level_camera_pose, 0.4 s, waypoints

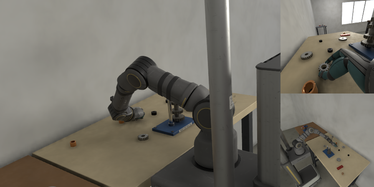R -93 613 1538, -24 63 74, 95 1 31, 17, tips 13 18 105, 13 59 105, 5 37 61. Base. Camera 624, -3 31 95, 99 11 0
R477653635476563574595501531017t500500500i500500500m500500500 B500500500

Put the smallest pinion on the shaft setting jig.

R477651635476563574595501530001t500508499i501492499m500500495
